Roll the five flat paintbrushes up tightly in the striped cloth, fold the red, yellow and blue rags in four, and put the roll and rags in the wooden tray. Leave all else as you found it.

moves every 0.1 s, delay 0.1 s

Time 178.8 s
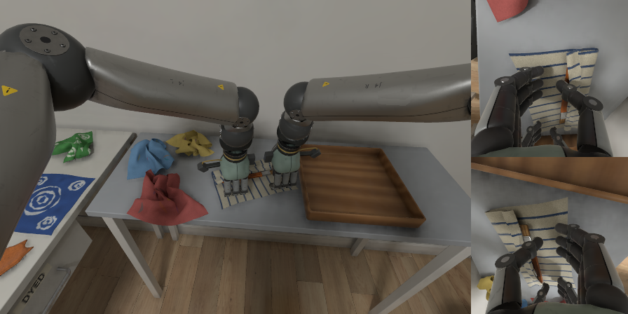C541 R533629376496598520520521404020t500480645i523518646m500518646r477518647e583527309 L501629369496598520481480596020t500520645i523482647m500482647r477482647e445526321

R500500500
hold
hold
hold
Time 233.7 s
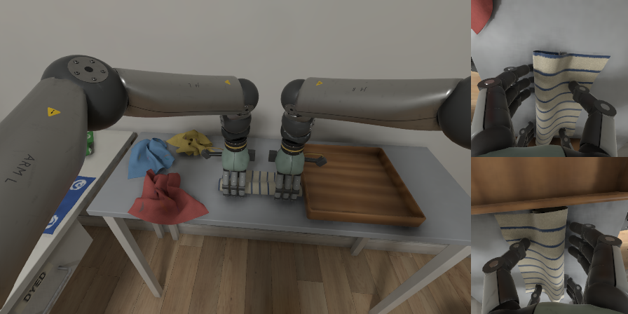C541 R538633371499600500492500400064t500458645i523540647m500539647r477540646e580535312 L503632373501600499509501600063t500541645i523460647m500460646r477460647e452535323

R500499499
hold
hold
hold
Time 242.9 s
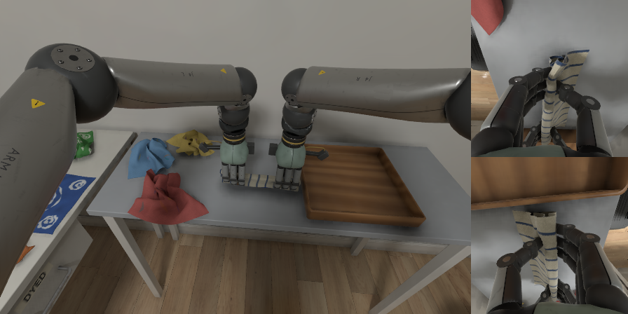C541 R537627370498600500491500400013t500482645i523512646m500512647r477512647e580532311 L502626373502600500509500600005t500513643i523499646m500490646r477489646e450532322

hold
hold
hold
hold
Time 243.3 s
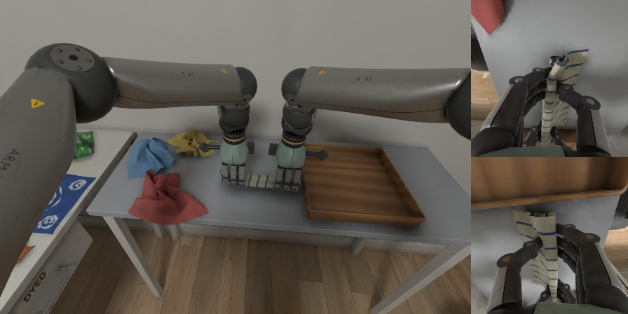C541 R537627370498600500491500400013t500482645i523512646m500512647r477512647e580532311 L502626373502600500509500600005t500513643i523500646m500491646r477489646e450531322

hold
hold
hold
hold
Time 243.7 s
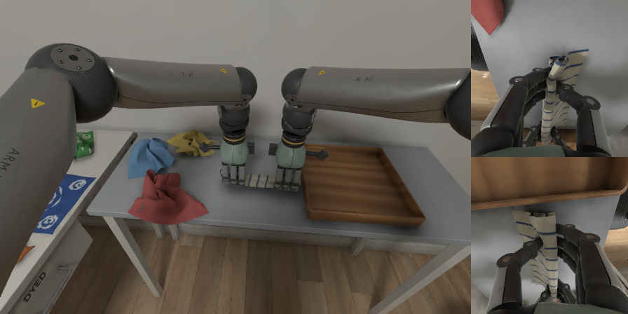C541 R537627370498600500491500400013t500482645i523512646m500512647r477512647e580532311 L502626373502600500509500600005t500513643i523500646m500491646r477490646e450532322

hold
hold
hold
hold
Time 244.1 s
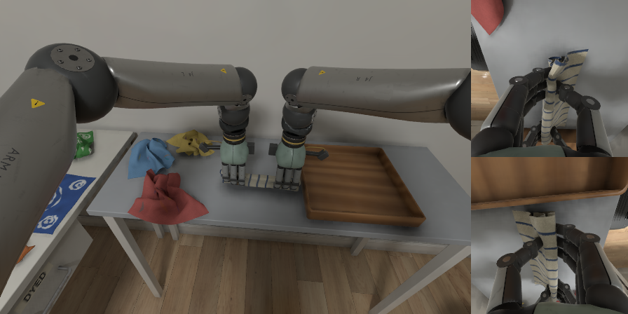C541 R537627370498600500491500400013t500482645i523512646m500512647r477512647e580532311 L502626373502600500509500600005t500513643i523500646m500491646r477490646e450532322

hold
hold
hold
hold
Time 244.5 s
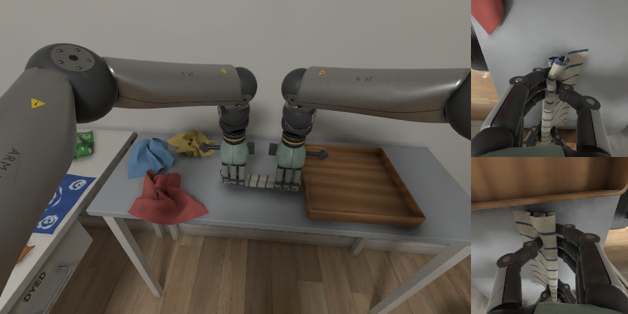C541 R537627370498600500491500400013t500482645i523512646m500512647r477512647e580532311 L502626373502600500509500600005t500513643i523500646m500491646r477490646e450532322

hold
hold
hold
hold
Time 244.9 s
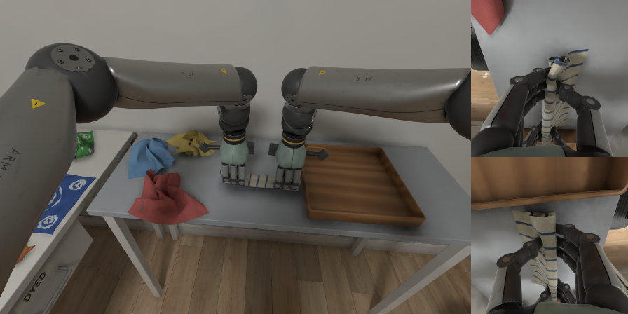C541 R537627370498600500491500400013t500482645i523512646m500512647r477512647e580532311 L502626373502600500509500600005t500513643i523500646m500491646r477490646e450532322

hold
hold
hold
hold
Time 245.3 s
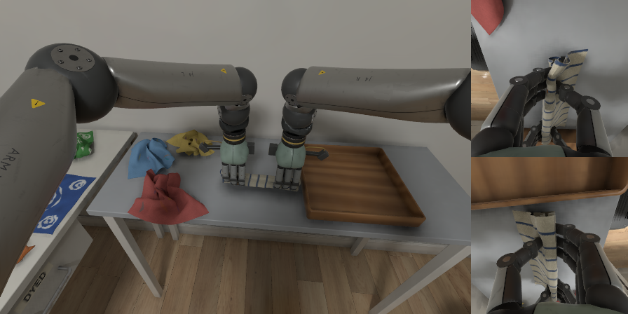C541 R537627370498600500491500400013t500482645i523512646m500512647r477512647e580532311 L502626373502600500509500600005t500513643i523500646m500491646r477490646e450532322

hold
hold
hold
hold
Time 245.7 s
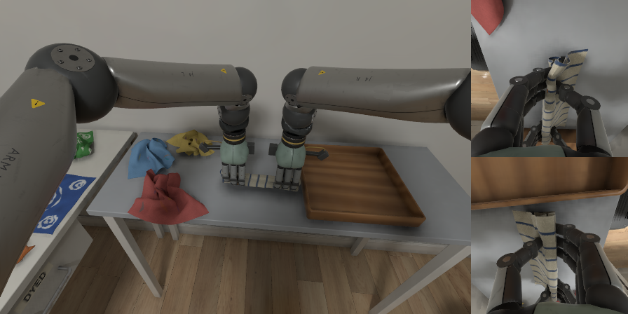C541 R537627370498600500491500400013t500482645i523512646m500512647r477512647e580532311 L502626373502600500509500600005t500513643i523500646m500490646r477490646e450532322

hold
hold
hold
hold
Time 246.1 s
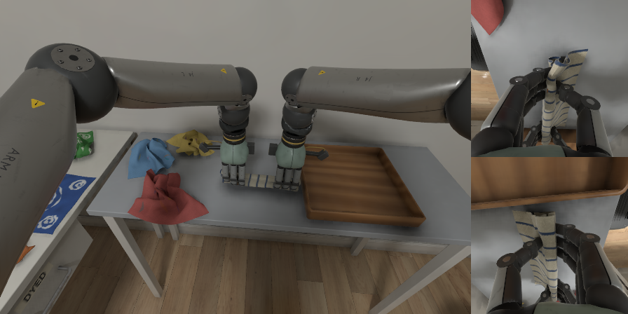C541 R537627370498600500491500400013t500482645i523512646m500512647r477512647e580532311 L502626373502600500509500600005t500513643i523500646m500491646r477490646e450532322

hold
hold
hold
hold
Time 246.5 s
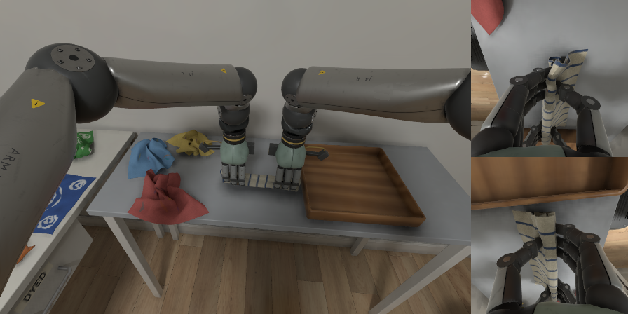C541 R537627370498600500491500400013t500482645i523512646m500512647r477512647e580532311 L502626373502600500509500600005t500513643i523500646m500491646r477490646e450532322

hold
hold
hold
hold
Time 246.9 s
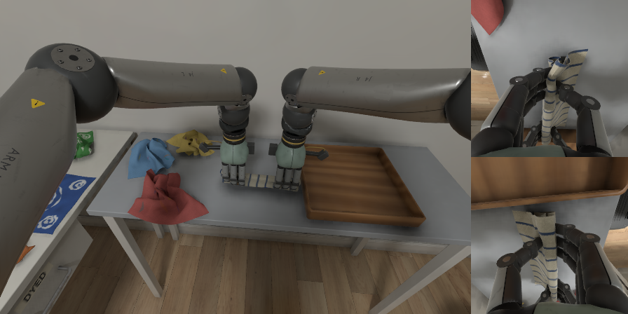C541 R537627370498600500491500400013t500482645i523512646m500512647r477512647e580532311 L502626373502600500509500600005t500513643i523500646m500491646r477490646e450532322

hold
hold
hold
hold
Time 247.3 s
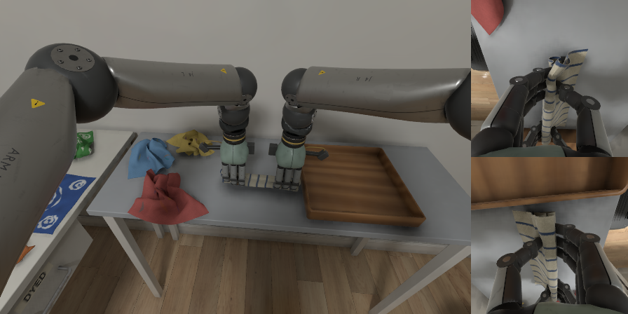C541 R537627370498600500491500400013t500482645i523512646m500512647r477512647e580532311 L502626373502600500509500600005t500513643i523500646m500491646r477490646e450532322

hold
hold
hold
hold
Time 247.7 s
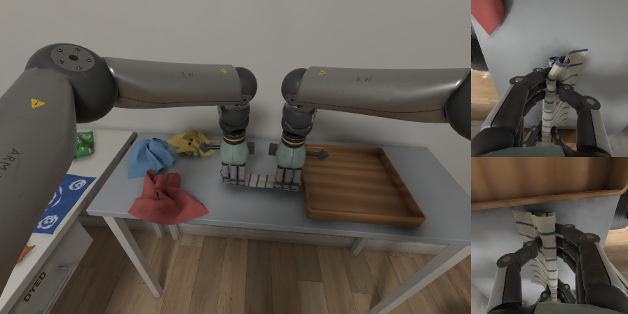C541 R537627370498600500491500400013t500482645i523512646m500512647r477512647e580532311 L502626373502600500509500600005t500513643i523500646m500491646r477490646e450532322

hold
hold
hold
hold
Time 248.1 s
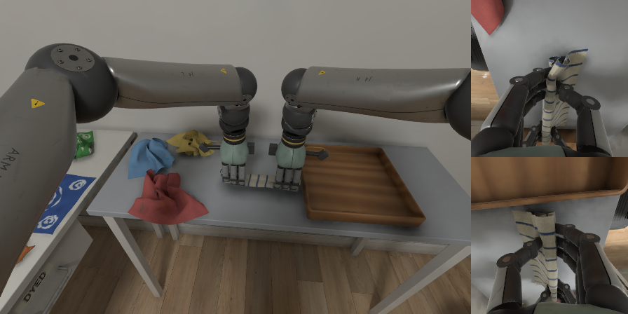C541 R537627370498600500491500400013t500482645i523512646m500512647r477512647e580532311 L502626373502600500509500600005t500513643i523500646m500491646r477490646e450532322

hold
hold
hold
hold
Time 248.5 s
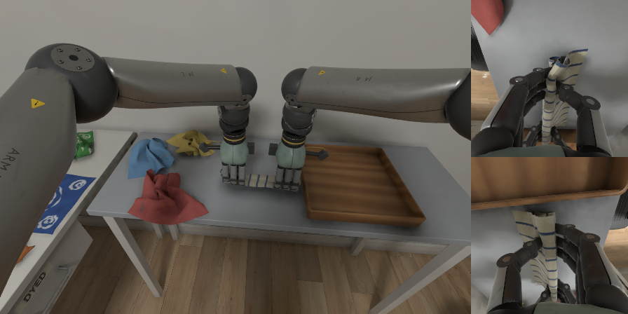C541 R537627370498600500491500400013t500482645i523512646m500512647r477512647e580532311 L502626373502600500509500600005t500513643i523500646m500491646r477490646e450532322

hold
hold
hold
hold
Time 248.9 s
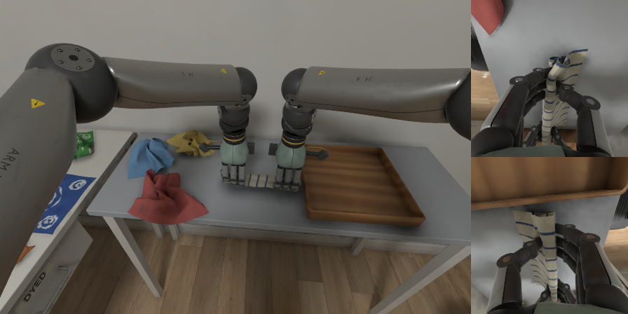C541 R537627370498600500491500400013t500482645i523512646m500512647r477512647e580532311 L502626373502600500509500600005t500513643i523500646m500490646r477490646e450532322

hold
hold
hold
hold
hold
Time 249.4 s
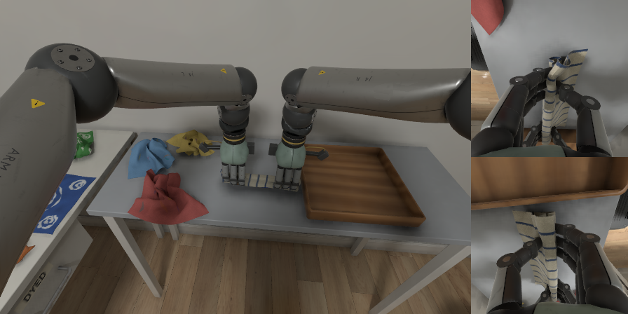C541 R537627370498600500491500400013t500482645i523512646m500512647r477512647e580532311 L502626373502600500509500600005t500513643i523500646m500490646r477490646e450532322

hold
hold
hold
hold
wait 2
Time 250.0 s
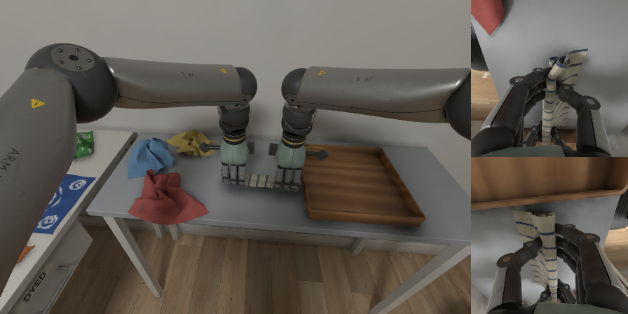C541 R537627370498600500491500400013t500482645i523512646m500512647r477512647e580532311 L502626373502600500509500600005t500513643i523500646m500490646r477490646e450532322

hold
hold
hold
hold
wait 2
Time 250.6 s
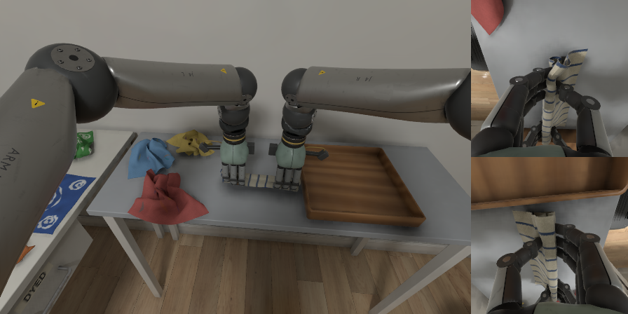C541 R537627370498600500491500400013t500482645i523512646m500512647r477512647e580532311 L502626373502600500509500600005t500513643i523500646m500490646r477490646e450532322

hold
hold
hold
hold
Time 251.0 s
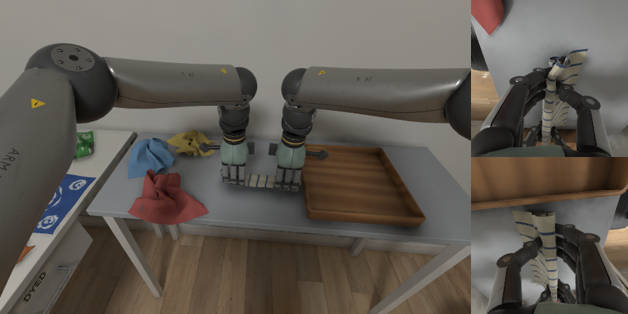C541 R537627370498600500491500400013t500482645i523512646m500512647r477512647e580532311 L502626373502600500509500600005t500513643i523500646m500491646r477490646e450532322

hold
hold
hold
hold
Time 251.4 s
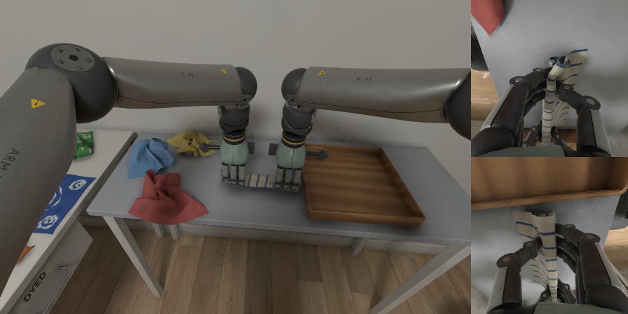C541 R537627370498600500491500400013t500482645i523512646m500512647r477512647e580532311 L502626373502600500509500600005t500513643i523500646m500491646r477490646e450532322

hold
hold
hold
hold
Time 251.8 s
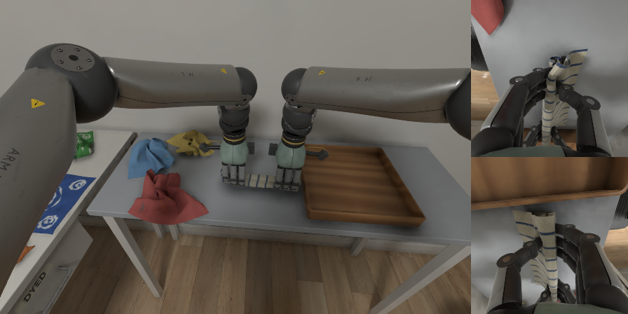C541 R537627370498600500491500400013t500482645i523512646m500512647r477512647e580532311 L502626373502600500509500600005t500513643i523500646m500491646r477490646e450532322

hold
hold
hold
hold
hold
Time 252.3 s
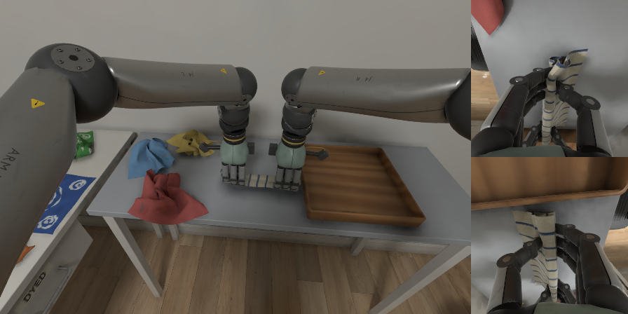C541 R537627370498600500491500400013t500482645i523512646m500512647r477512647e580532311 L502626373502600500509500600005t500513643i523500646m500491646r477490646e450532322

hold
hold
hold
hold
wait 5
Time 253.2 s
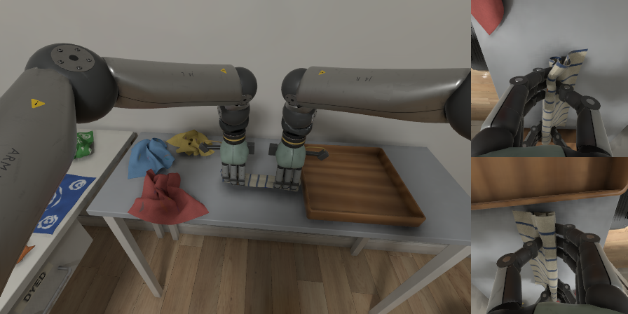C541 R537627370498600500491500400013t500482645i523512646m500512647r477512647e580532311 L502626373502600500509500600005t500513643i523500646m500491646r477490646e450532322

hold
hold
hold
hold
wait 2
